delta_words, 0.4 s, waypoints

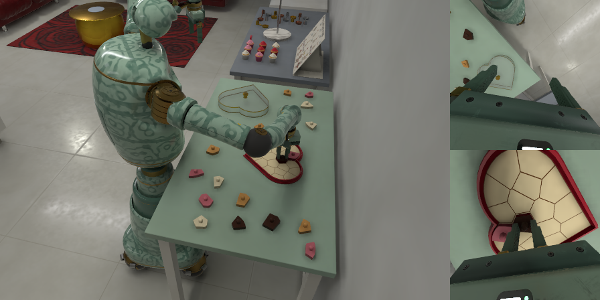R 249 939 1008, 0 100 0, -100 0 -9, 24. L -133 623 1491, 0 100 0, -38 0 92, 110. Base. Camera 1842, 0 67 74, 100 -1 0

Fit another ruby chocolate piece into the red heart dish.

R up 5 close 1 L right 0
